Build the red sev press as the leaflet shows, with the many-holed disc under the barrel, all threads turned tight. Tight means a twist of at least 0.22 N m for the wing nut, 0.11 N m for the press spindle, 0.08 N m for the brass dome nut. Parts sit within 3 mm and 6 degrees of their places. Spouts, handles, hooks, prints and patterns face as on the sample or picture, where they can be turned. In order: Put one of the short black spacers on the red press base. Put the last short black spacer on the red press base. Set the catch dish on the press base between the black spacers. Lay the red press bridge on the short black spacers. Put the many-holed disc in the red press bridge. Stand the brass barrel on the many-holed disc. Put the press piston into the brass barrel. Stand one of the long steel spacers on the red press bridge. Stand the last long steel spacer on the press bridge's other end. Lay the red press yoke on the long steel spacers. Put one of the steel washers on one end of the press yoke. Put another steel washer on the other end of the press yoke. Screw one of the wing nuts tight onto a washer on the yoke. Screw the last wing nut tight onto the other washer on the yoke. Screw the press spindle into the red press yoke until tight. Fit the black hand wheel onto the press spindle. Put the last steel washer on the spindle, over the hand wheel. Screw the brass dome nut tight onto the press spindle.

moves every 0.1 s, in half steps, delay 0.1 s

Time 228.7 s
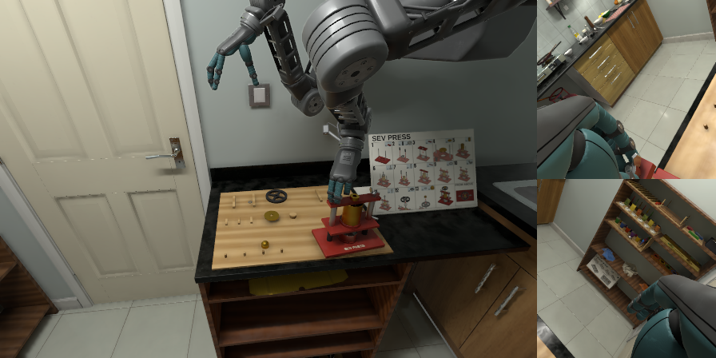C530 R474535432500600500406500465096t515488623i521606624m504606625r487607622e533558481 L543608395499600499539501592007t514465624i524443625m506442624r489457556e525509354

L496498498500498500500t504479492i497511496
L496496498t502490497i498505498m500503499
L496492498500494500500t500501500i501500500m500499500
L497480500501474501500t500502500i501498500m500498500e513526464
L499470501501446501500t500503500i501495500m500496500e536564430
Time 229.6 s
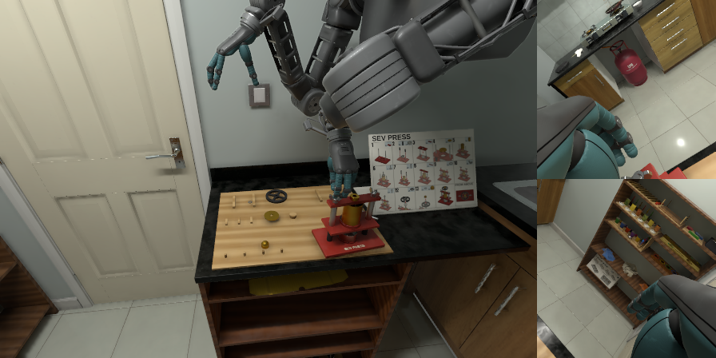C530 R474535432500600499406500465096t515488623i521606624m504606625r487607622e533558481 L543602396499600499465500593026t514474625i524433625m506433625r490458560e534523339

L501500499500374500500r500501505
L501502499500376500500m500500501r500501504
L501500499500376500500
L501502499500376500500
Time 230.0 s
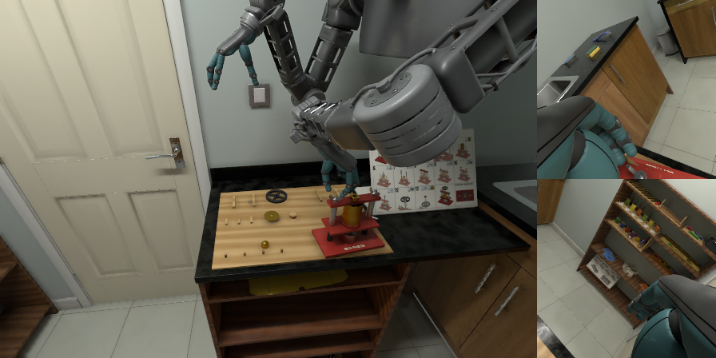C530 R474535432500600499406500465096t515488623i521606624m504606625r487607622e532558481 L543602396500600498405500532027t514474624i524432625m506432625r490460566e545531327

L500500500501376501500
L500500500501376501500
L500500500500376500500
L501500499500376500500
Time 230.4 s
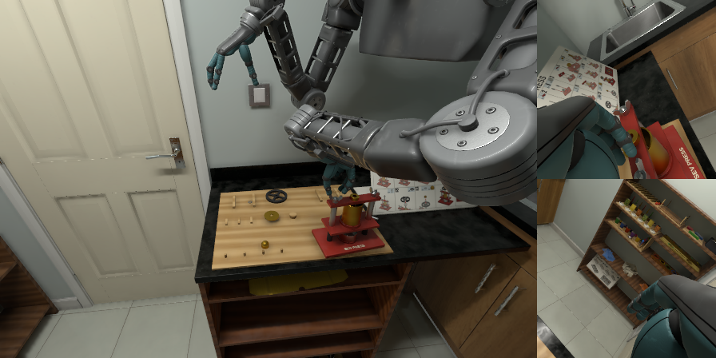C530 R474535432500600499406500465096t515488623i521606624m504606625r487607622e532558481 L543602396500600498415499447027t514474625i524432625m506432626r490460566e562535311

L501500499499378501500
L501500499500378503500
L501500501501378501500
L503500503501380501500
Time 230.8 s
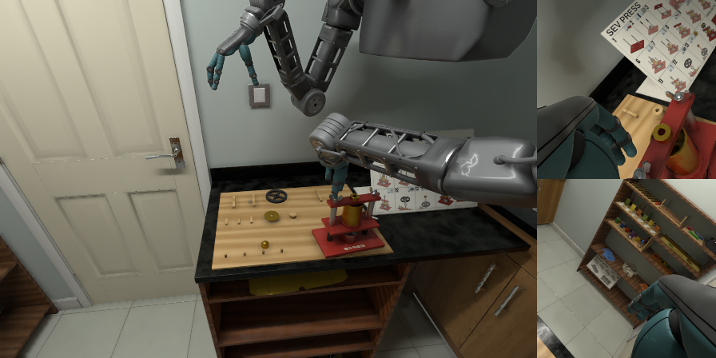C530 R474535432500600499406500465096t515488623i521606624m504606625r487607622e532558481 L543602395501600498485499401027t514474625i524432625m506432626r490460566e584535300

L504500504500386503500e619518501
L503500506500390503500
L501500504500390503500
L500498503500390503500
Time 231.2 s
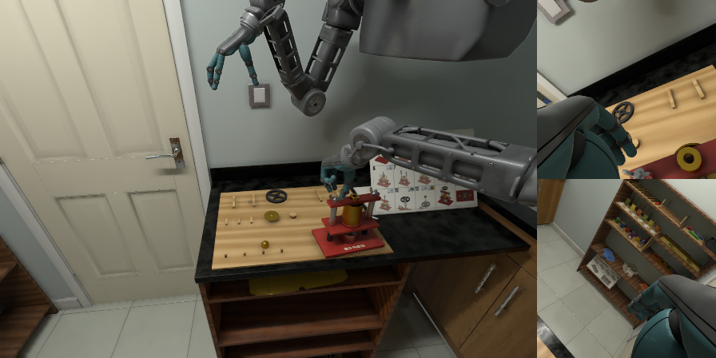C530 R474535432500600499406500465096t515488623i521606624m504606625r487607622e533558481 L544602396502600500559499419027t514474625i524432625m506432626r490460566e608540303

L501498504498386504500
L500498503497380503500
L500498503497376503500
L499498501497374503500
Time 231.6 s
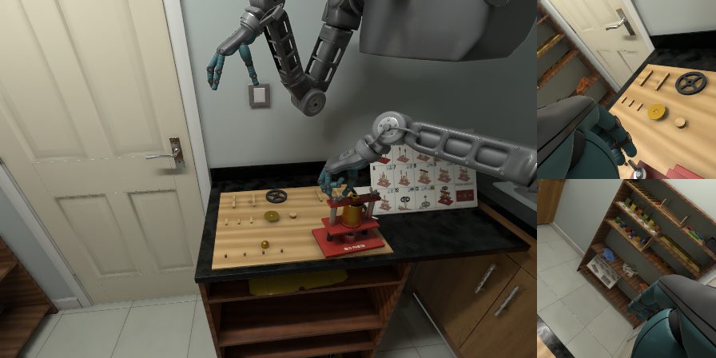C530 R474535432500600499406500465096t515488623i521606624m504606625r487607622e533558481 L544602397501600501599499487027t514474625i524432625m506432626r490460566e631549326

L500498500497374503500e556526681
L500498503496374501500e522520674
L498498504496374501500e490514665
L498496504496374501500
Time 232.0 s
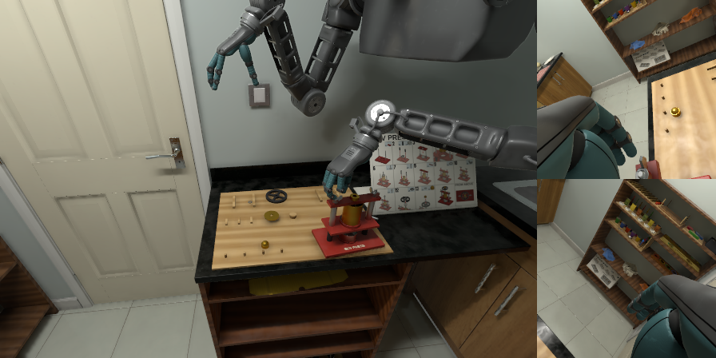C530 R474535432500600500406500465096t515488623i521606624m504606625r487607622e532558481 L544602397500600501574499567027t515474625i524432625m506432626r490460566e638553360

L498500504497384500500e463496644
L500512506499408501500e447504588
L497520505499438501500t501494500i500504501m500506500e446514530
L497526500e462516497
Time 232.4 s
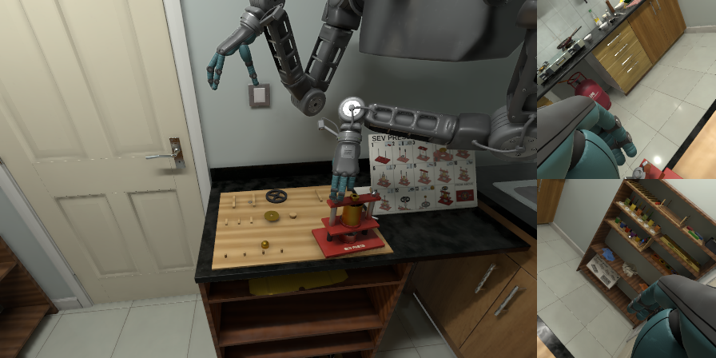C530 R474535432500600500406500465096t515488623i521606624m504606625r487607622e533558481 L543604398498600500517500598025t515473625i524433625m506434626r490460566e629554379

L499522501t500495500i500505500m500506500e481512485
L500514500499508499500t500495500i500507500m500506500
L500504500500530500500t499500500i500507500m500506500
L500500500501568499500t500499499i500504499m500502499
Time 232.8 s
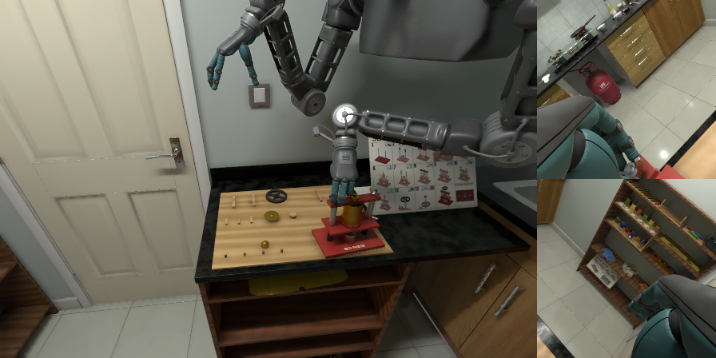C530 R474535432500600500406500465096t515488623i521606624m504606625r487607622e532558481 L543607398499600500522501598012t515468625i524441626m506442626r490460566e627556375

L500500497501600499500t501494498m500502498
L500500500500616500500t502486496i499504498m500504497r500500497e516498351
L499498501501622501500t502481494i498507497m500507497
L497498500503626500500t501481493i498510496m500507496r500500497e483476332
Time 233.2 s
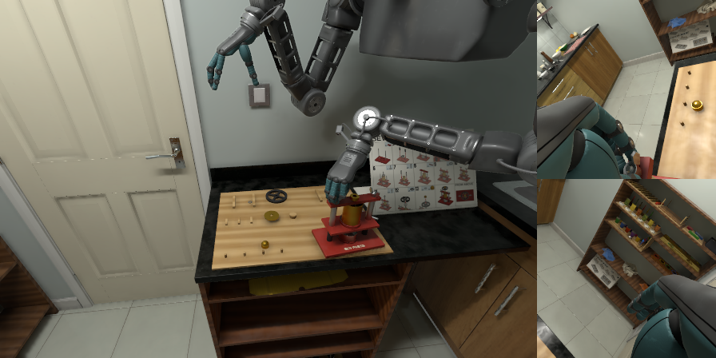C530 R474535432500600499406500465096t515488623i521606624m504606625r487607622e533558481 L544608398500600500583500556008t516466624i524441625m506444624r490460563e631556347

L499498501501626499500t501480492i498511496m499508496r500500497
L499498501501626499500e442456343
L499498501503626500500r500500497
L499498501503624500500t501481493r500499497
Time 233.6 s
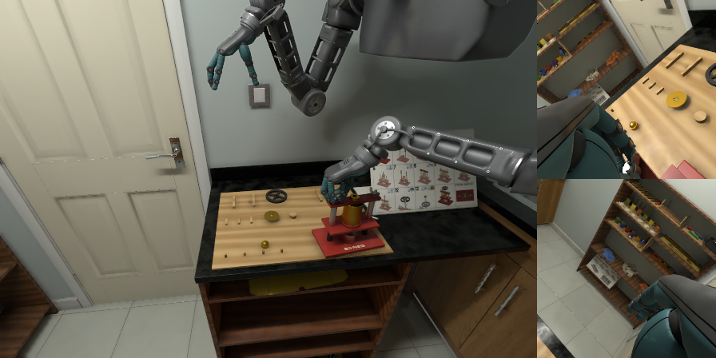C530 R474535432500600499406500465096t515488623i521606624m504606625r487607622e533558481 L545608397501600499596499472007t515464623i524441625m505444624r490460560e620547316

L500498503503618500500e389442395
L500498503503612497500
L500498503503606497500r500499498
L500498503501604499500
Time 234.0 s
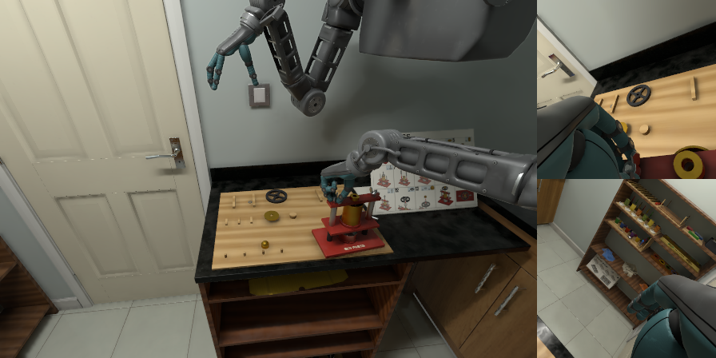C530 R474535432500600500406500465096t515488623i521606624m504606625r487607622e533558481 L544608396501600499548499412007t515465624i523441625m505444624r490458557e597536299

L501498501501604499500
L500498500501608499500
L500498500500610497500r500499499
L500498500500614497500
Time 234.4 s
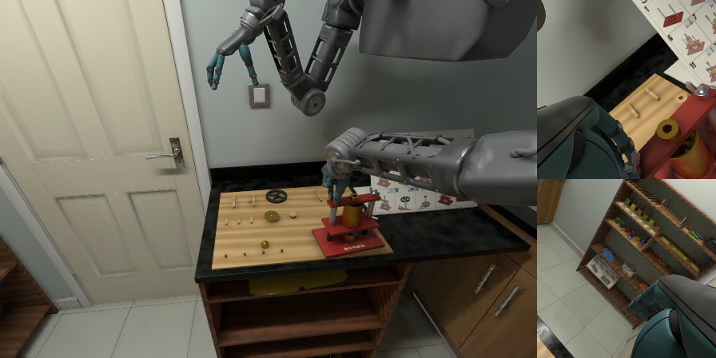C530 R474535432500600500406500465096t515488623i521606624m504606625r487607622e533558481 L543608396500600498477498403007t515464624i524441625m505444624r490458556e571527299

L500498500500620497500
L500498500501624499500
L500498500500626500500
L501498499500626500500
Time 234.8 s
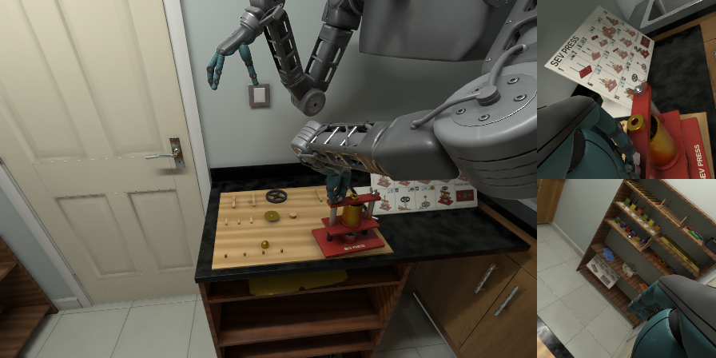C530 R474535432500600500406500465096t515488623i521606624m504606625r487607622e533558481 L543608396499600499412499453007t515464624i523441625m505444624r490457555e551526313

L501498499499626499500
L501498499499626499500e430482593
L501498499500626500500
L500496497500624500500
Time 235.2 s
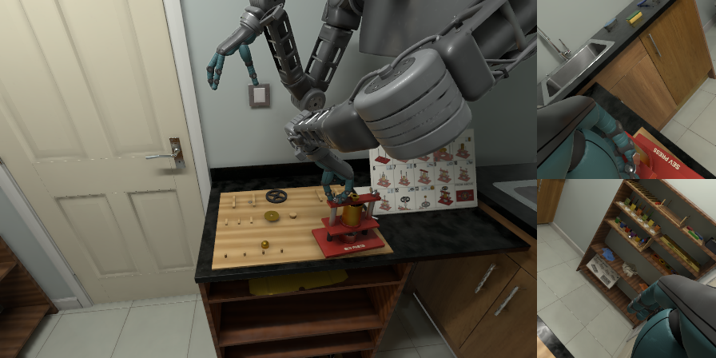C530 R474535432500600500406500465096t515488623i521606624m504606625r487607622e533558481 L543608396499600499408499539007t515465624i523441625m505444624r490457555e537523331

L499496499500624500500
L497498497500624500500e483498553
L497498497499624501500e506522527
L496496496499618501500e514526506
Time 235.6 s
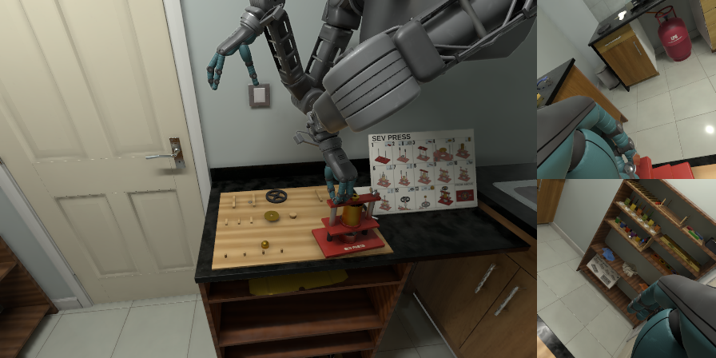C530 R474535432500600500406500465096t515488623i521606624m504606625r487607622e533558481 L543608396499600499471500596007t514465624i523442625m505444624r490457555e533523342

L496496498499604501500
L497496503501588501500e448422552
L497496500501562501500e438400569
L497498500500534500500e460428555
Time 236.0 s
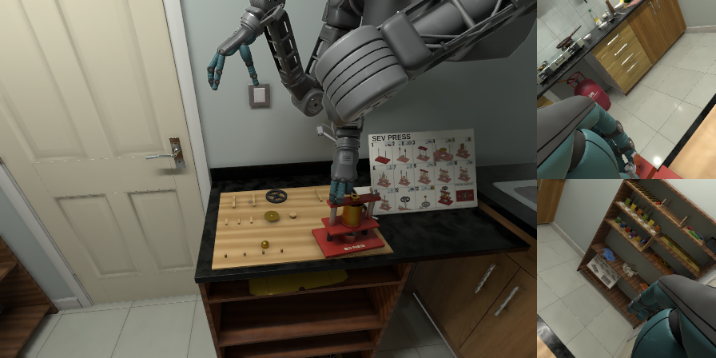C530 R474535432500600499406500465096t515488623i521606624m504606625r487607622e533558481 L543608395499600499534501594007t514465624i523442625m505444624r490457555e527513351

L497498500
hold
hold
L497494500t501488496i499506498m500505498
L497490500501494499500t500498500i500501500m500501500
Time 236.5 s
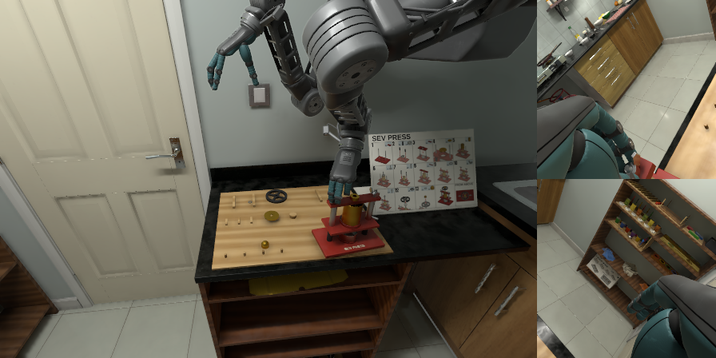C530 R474535432500600500406500465096t515488623i521606624m504606625r487607622e533558481 L543608395499600499539502592007t514465624i523442625m505444624r490457555e525510354

L497480500503474500500t500502500i500498500m500498500e512520465
L496468501501450501500t500503500i500496500m500496500e535558434
L499472499501418501500t500507500i500492500m500491500r500501502e549578426
L501480499500394500500t501507500i500493500m500491501r500501505e543558446
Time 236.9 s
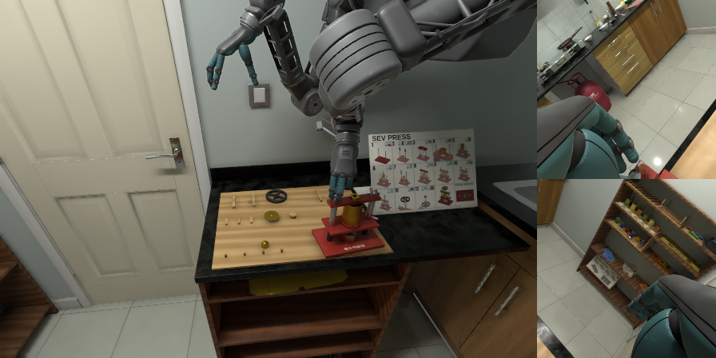C530 R474535432500600499406500465096t515488623i521606624m504606625r487607622e533558481 L542603395499600499508501600016t514469624i523437625m505439624r490457556e530518344

L501490499500380500500i500495500m501493501r500503506e536542457
L501496501500378500500r500502506e539538454
L503502500500380500500r500501505
L503500500500380500500r500500504
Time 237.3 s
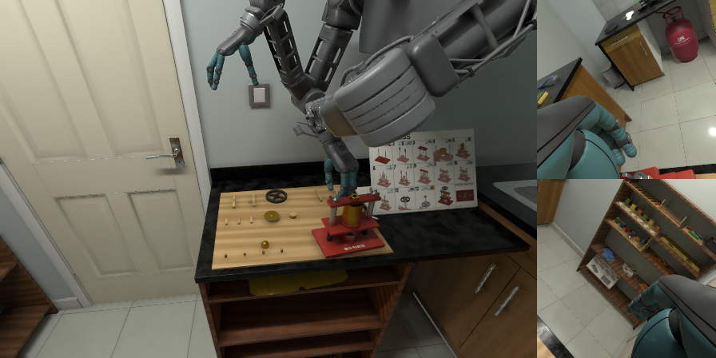C530 R474535432500600499406500465096t515488623i521606624m504606625r487607622e533558481 L543602396499600498431501572026t515474624i523432625m506433625r490460564e538527335

L501500499500380500500
L501500499501380501500
L500500500501382501500
L500500500500382500500
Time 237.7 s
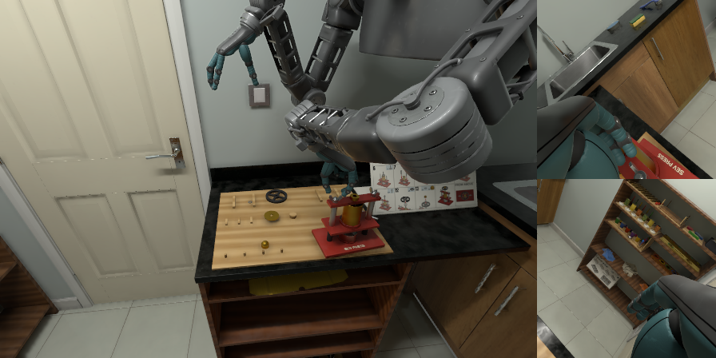C530 R474535432500600499406500465096t515488623i521606624m504606625r487607622e533558481 L543602396500600498400499496026t515474624i523432625m506433625r490460566e551533321

L500502497500382500500
L500502497500380500500
L501500499501380501500
L501500501500380503500
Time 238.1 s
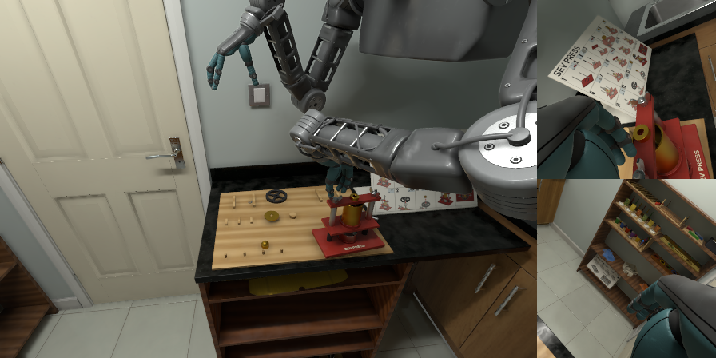C530 R474535432500600499406500465096t515488623i521606624m504606625r487607622e533558481 L543602396501600498437499423026t515474624i523432625m506433625r490460566e571535306

L501500501499382501500
L501500501501382501500
L503500503501384501500
L504500502500386503500e621522509
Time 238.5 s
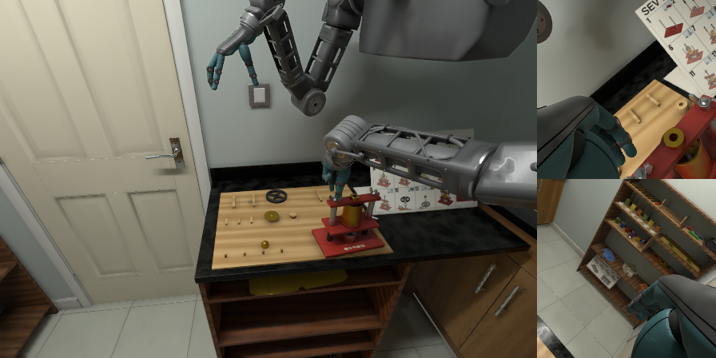C530 R474535432500600499406500465096t515488623i521606624m504606625r487607622e533558481 L544602396502600499514499401027t515474624i523432625m506433625r490460566e593536299

L501500504500388503500
L501500504500390503500
L501498504500388503500
L500498503497384503500
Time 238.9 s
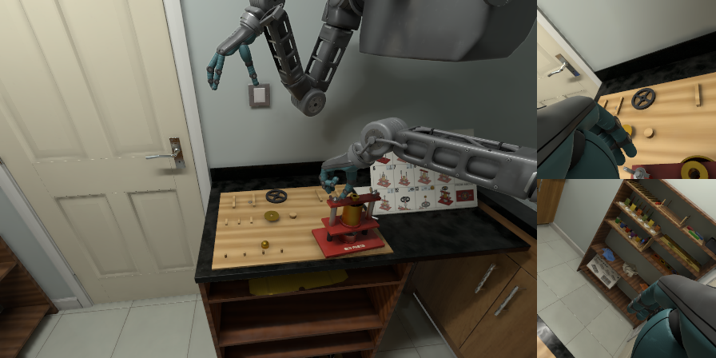C530 R474535432500600499406500465096t515488623i521606624m504606625r487607622e533558481 L544602397502600501579499438027t515474624i523432625m506432625r490460566e617543309

L501500501497380503500
L499500501497378503500
L500498503497378503500e569530669
L500498503496378501500
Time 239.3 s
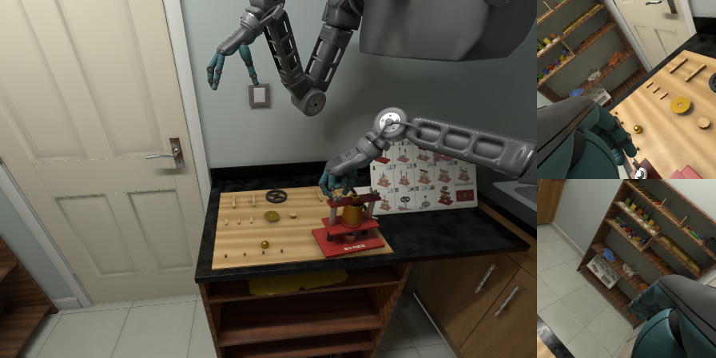C530 R474535432500600499406500465096t515488623i521606624m504606625r487607622e533558481 L544602397501600501599499517027t515474624i523432625m506432625r490460566e636551339

L500498503497378500500e510518663
L500498503497378500500
L499496501496378501500e469502654
L500498506497380500500e441506623
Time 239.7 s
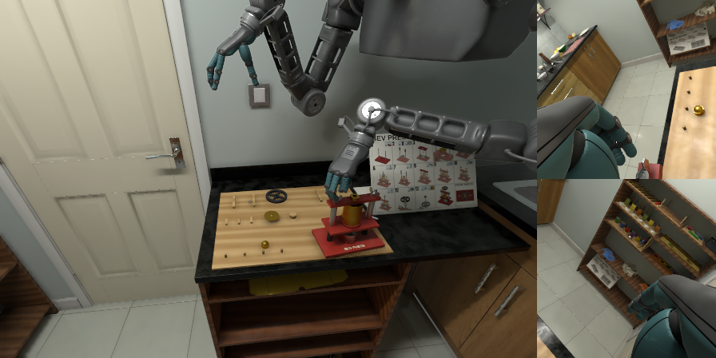C530 R474535432500600500406500465096t515488623i521606624m504606625r487607622e532558481 L544602397499600501553500585027t515474624i523432625m506432625r490460566e636553370

L498506507497396500500e421518565
L494514505499420501500t500498500i500502500m500502500e420524521
L496522504500452500500t500496500i500505500m500505500e442518498
L500524503m500505500e468512488
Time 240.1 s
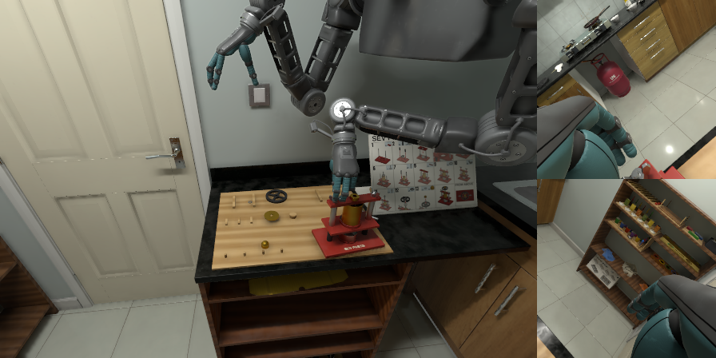C530 R474535432500600500406500465096t515488623i521606624m504606625r487607622e533558481 L543605398498600500498500600023t515472624i523434625m506435625r490460566e623556378

L500518500499500499500t500496500i500505500m500505500e487508485
L500510500500510500500t500497500i500505500m500505500
L499502501500540500500t500497500i500505500m500505500
L500500500501578499500t500497500i500505500m500505500
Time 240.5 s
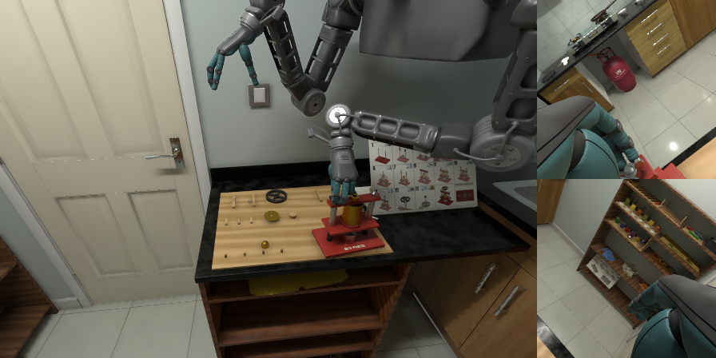C530 R474535432500600500406500465096t515488623i521606624m504606625r487607622e533558481 L543607398498600500507500600013t515468624i524441626m506441626r490460566e622558373

L501500499500606500500t500496500i500501500m500501500e520506372
L500500500500620500500t501492498i499505498m500504498
L499500501500624500500t502479492i498511495m500509495r500500497
L499500501501624499500t503470485i497517492m499514492e489472341
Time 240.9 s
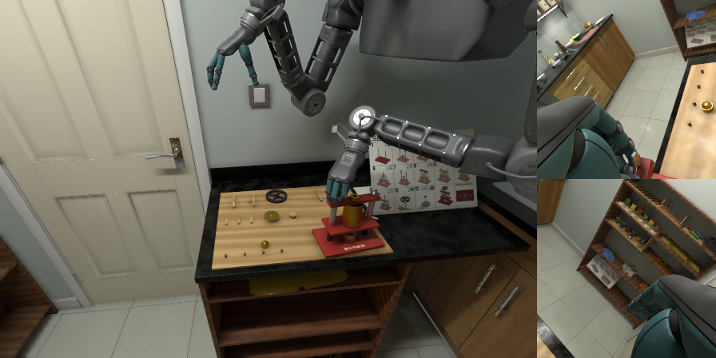C530 R474535432500600499406500465096t515488623i521606624m504606625r487607622e532558481 L544608398500600499577501564008t515466624i524442625m506444625r490460565e625557346

L499500501503624500500t503473488i497515494m499512494r500500497
L499498501503626500500t502479491i498513495m499510495r500500497
L499498501501626499500t503476490i498514495m500510495e439442361
L500498503501624499500t503473488i497516494m500512494r500500497
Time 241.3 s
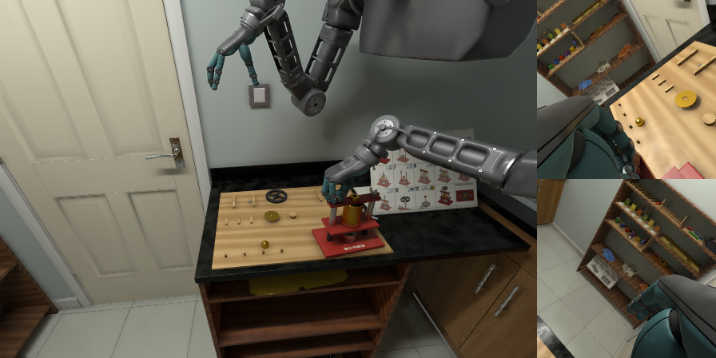C530 R474535432500600499406500465096t515488623i521606624m504606625r487607622e533558481 L544608397500600499598499482006t515465623i524442625m505444624r490460561e617548316

L500500503501618499500t503477490i497514494m500510495r500499497e404436396
L501502504503612500500t503476490
L500504503501606499500t503479491i498513495m500509495r500499498
L503504503503600497500t503477490r500499498
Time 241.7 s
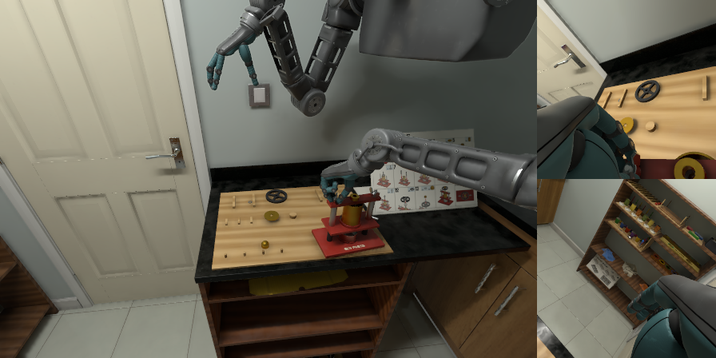C530 R474535432500600499406500465096t515488623i521606624m504606625r487607622e532558481 L544609396500600499557500418007t515465623i524442625m506445624r490459558e596536298

L503506503500598497500t503476490i497513495
L504506502500596497500t503472487i497515493m499511494r500499499
L503508500500596497500t503469485i497517492m499512493r500499499
L504508499499600499500i497518492
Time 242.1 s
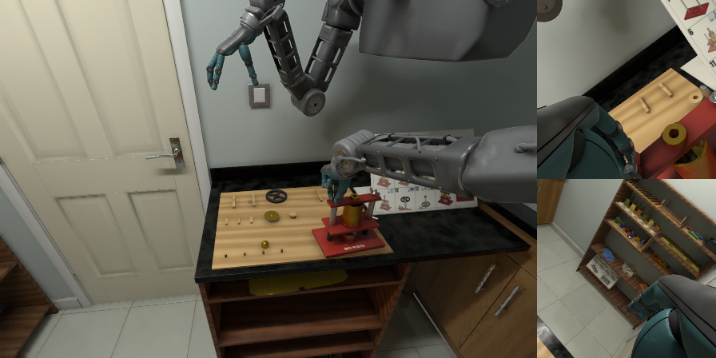C530 R474535432500600500406500465096t515488623i521606624m504606625r487607622e533558481 L543609396500600500495500400007t517465623i523442625m507445624r490457556e570524296

L504508499499608499500t501469485i497518493m498512493
L504508499499618499500t499469485i497518493
L503508497499624499500t498469485
L504508499497624500500t497470485m500506497
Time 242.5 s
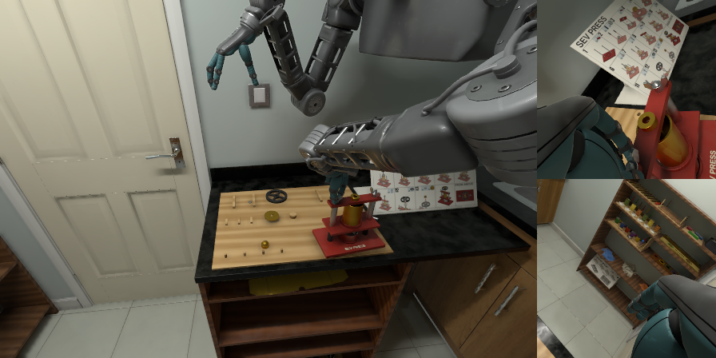C530 R474535432500600500406500465096t515488623i521606624m504606625r487607622e533558481 L543609396500600500426500432004t521464623i521440625m505450622r490457556e550520308

L503508497497612500500t496470485i499520492m501504498e424498589
L503508497497594500500t494470485m501501500e439494579
L502508496499560501500
L502508496497528503500
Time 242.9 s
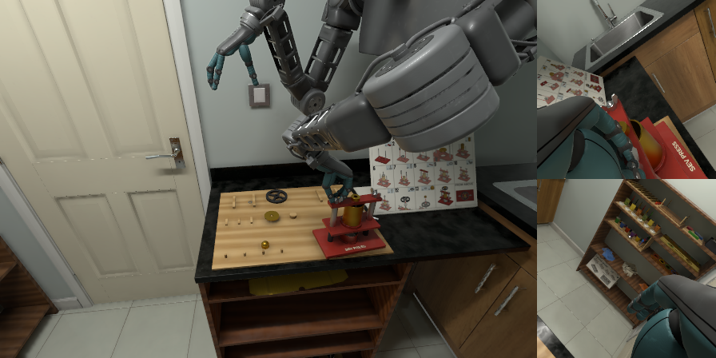C530 R474535432500600500406500465096t515488623i521606624m504606625r487607622e532558481 L543609396500600500401500488003t520463623i522438626m506452621r490457556e539519322

Lt494471486m500499501
hold
hold
Lt493471485
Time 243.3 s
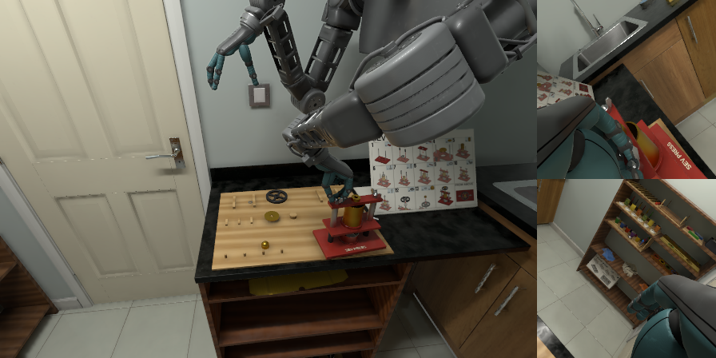C530 R474535432500600500406500465096t515488623i521606624m504606625r487607622e532558481 L543609396500600499400500491003t519463623i523438626m506452622r490457556e538519323

Lt495475489i498519493
L501504499t497489496i500508498
L501500499t501501500i500499500
Lt500503500i500497500m500497500
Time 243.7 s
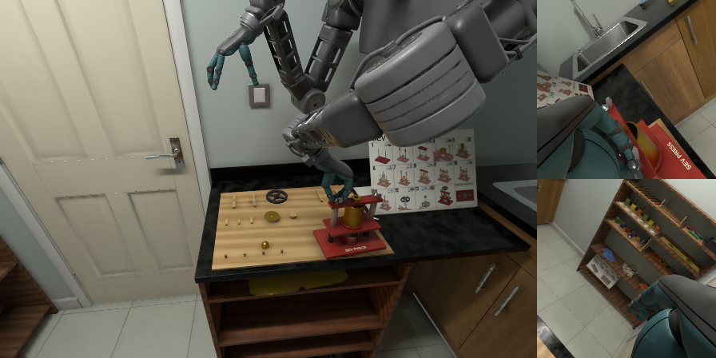C530 R474535432500600500406500465096t515488623i521606624m504606625r487607622e532558481 L543609395500600499400500491005t519465623i523437626m506451622r490457556e538518323

L501500499t500504500i500496500m500495500
Lt498507500i500493499m500485502r500501504
Lt497507501i501494499m500482503r500501505
Lt497504501i501496499m500485503r500501505
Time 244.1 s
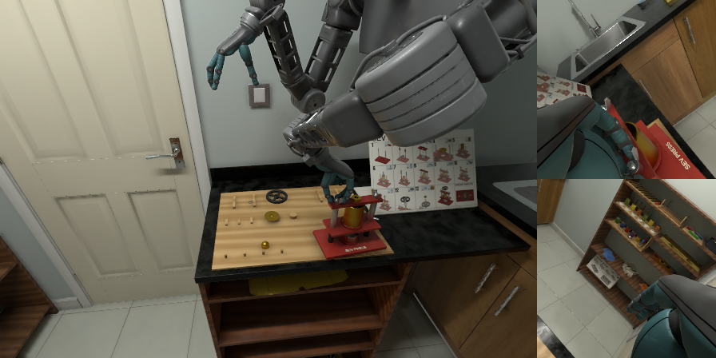C530 R474535432500600499406500465096t515488623i521606624m504606625r487607622e532558481 L543609395499600498400499492022t518472624i523431625m506438624r490458559e538518323

Lt497501501i501502500m500495502r500501505
L501500504i500504501m500501501r500501505
L501498504i500504500r500501504
Li500502500
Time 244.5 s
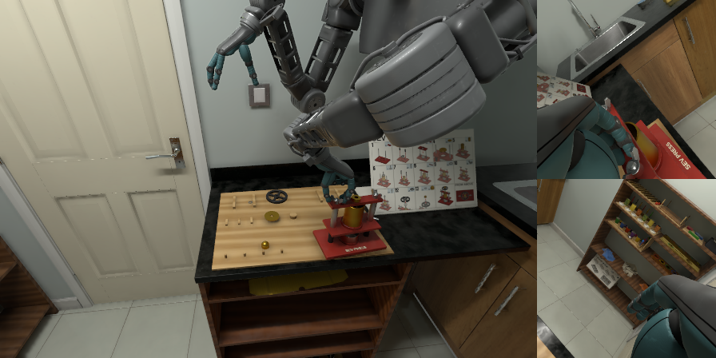C530 R474535432500600499406500465096t515488623i521606624m504606625r487607622e532558481 L543608395499600498400499492025t515473625i523433626m506433625r490459565e538519323

hold
hold
L500500500500480500500
L501500499500454500500
L502500496500426500500
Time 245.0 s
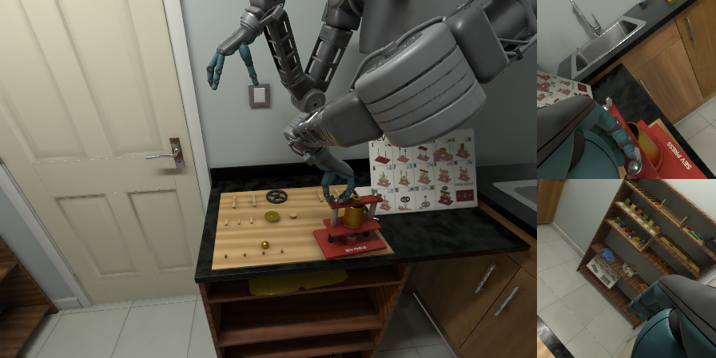C530 R474535432500600500406500465096t515488623i521606624m504606625r487607622e532558481 L543608396499600498401499483024t515473625i524434625m506434625r490460566e540519320

L502502496500406500500e561502424
L502502496500400500500
L502500496500406500500t500495500i500505500m500505500
L503500497501436501500
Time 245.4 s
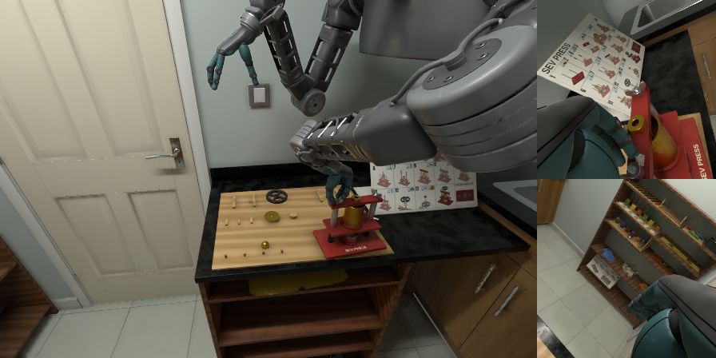C530 R474535432500600499406500465096t515488623i521606624m504606625r487607622e532558481 L544608395500600498430499428024t515473625i524434625m506434625r490460566e553520305

L500498497501468501500t500495500i500506500m500505500
L501500499500490500500t500500499i500506500m500505500
Lt500501500i500506500m500505500
L501502499t500501500i500506500m500505500
